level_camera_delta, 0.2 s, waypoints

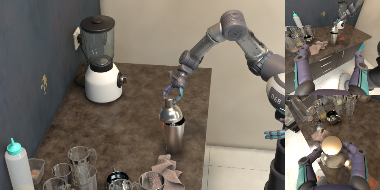R 71 1025 1436, -46 63 -63, -71 16 68, 31, tips 0 -22 95, 8 20 96, -8 21 96. L 385 937 1156, -75 30 59, 63 4 77, 83, tips 0 50 96, 8 -49 97, -8 -49 97. Camera 1249, -2 57 82, 100 3 0

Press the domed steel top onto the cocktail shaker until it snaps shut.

R503503496500500500485t500530486i500473487m500474489 L500500500
